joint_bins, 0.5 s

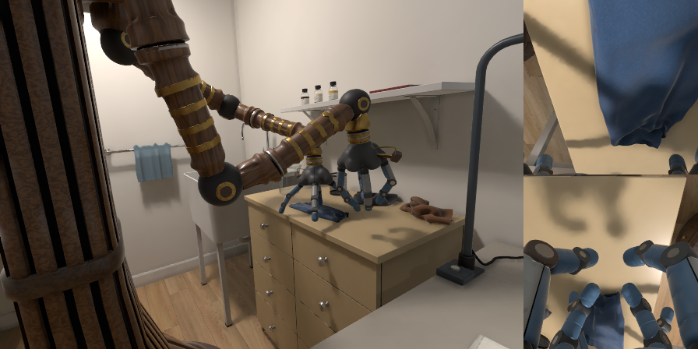R joints -34 15 44 110 -9 -110 -148, 636 -272 255, 17 0 -99, -69 71 -12, 48, tips 0 -34 178, 34 0 179, 0 34 178, -34 0 179. L joints 18 65 -105 80 72 -67 -68, 633 -60 160, -5 -12 -99, 71 70 -12, 195, tips 0 136 159, 138 0 162, 0 -138 162, -139 0 162. Torso joints 464. Base. Camera 0 -781 494, 48 86 -18, 86 -50 -7

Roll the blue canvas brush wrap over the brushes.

128 128 128 128 128 128 128 63 128 128 128 128 128 128 128 128 128 128 128 128 126 128 130 123 130 128 124 255 128 128 128 128 128 128 128 128 128 128 128 128 128 128 128 128
